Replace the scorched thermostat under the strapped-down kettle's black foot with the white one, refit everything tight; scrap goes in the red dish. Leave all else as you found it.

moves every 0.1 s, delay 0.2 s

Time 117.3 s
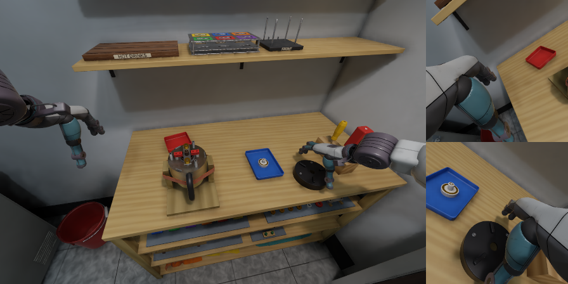C542 R609637365501600501483499599119t521464639i530651639m505652640e673543249 L406584342500600500518500402119t522514652i530370654m506370654e334538229 E490542

R500500501
hold
hold
hold
Rt500501501i499499501m500498500
Rt500505504i497494505m500482503
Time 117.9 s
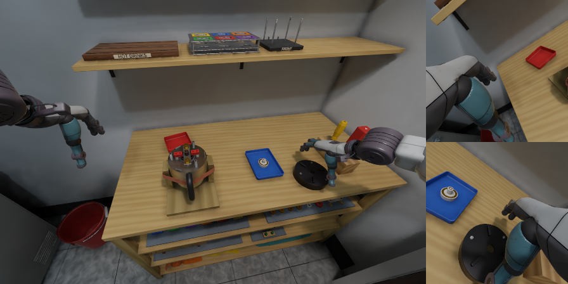C542 R608634365501600501483500599119t521464639i530651639m505652640e673543248 L406584342500600500518500402119t522514652i530370654m506370654e334538229 E490542

Rt503511508i494487510m500434495
Rt502517510i493483511m502415471
Rt500517509i495482509m503429455
Rt501511506i497489505
Rm501490482
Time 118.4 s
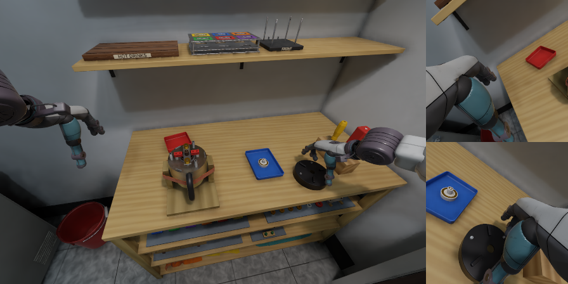C542 R608634365501600501483500599108t523478648i523637649m506575626e673543248 L406584342500600500518500402119t522514652i530370654m506370654e334538229 E490542

Rt499502501m500497492
Rm500498494
hold
Rt499501500i500497501
R492496499t500504501i500490502
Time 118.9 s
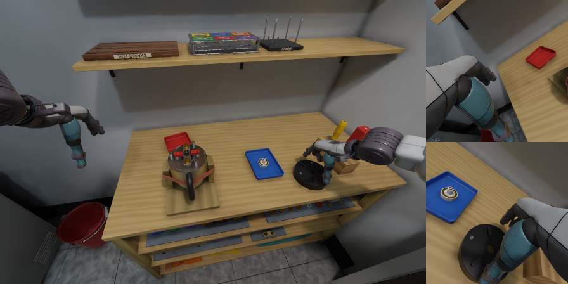C542 R608634365501600501483500599086t522486652i521629653m508555595e673543248 L406584342500600500518500402119t522514652i530370654m506370654e334538229 E490542

R480489498t500507502i500487502
R464483498t500509501i500487501
R450481497501499500500t500511501i500489500
R442481496t500511500i500489500
R439481495t500510500i500489500
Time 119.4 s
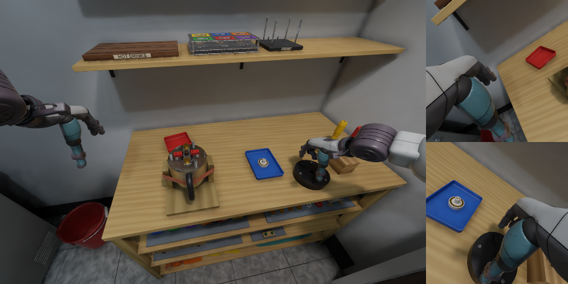C542 R598629364501600501483499599069t522495654i522614655m508554593e673543251 L406584342500600500518500402119t522514652i530370654m506370654e334538229 E490542

R438480496500500501500t500510500i500489500
R438480496t500510500i500489500e484490546
R438480496t500510500i500489500e481487549
R438479496501500500500t500509500i501489500e476486552
R437480495t500509500i501489500e472487554
